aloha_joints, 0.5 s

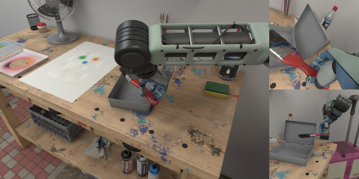R joints -63 31 11 60 -30 108 148, 574 509 161, 14 19 -97, 26 -95 -15, 22, tips 12 22 104, 18 56 105, 3 57 105, -11 57 102, -23 53 92. Camera 121 672 547, 76 -20 -62, -27 -96 -1
[-1.093, 0.535, 0.201, 1.054, -0.520, 1.887, 2.578, 0.27, 0.012, 0.022, 0.104, 0.018, 0.056, 0.105, 0.003, 0.057, 0.105, -0.011, 0.057, 0.102, -0.023, 0.053, 0.092]

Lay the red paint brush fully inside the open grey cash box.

[-1.108, 0.735, 0.017, 0.758, -0.388, 2.002, 2.729, 0.08, 0.011, 0.041, 0.098, 0.017, 0.045, 0.102, 0.003, 0.051, 0.103, -0.010, 0.053, 0.102, -0.023, 0.053, 0.092]
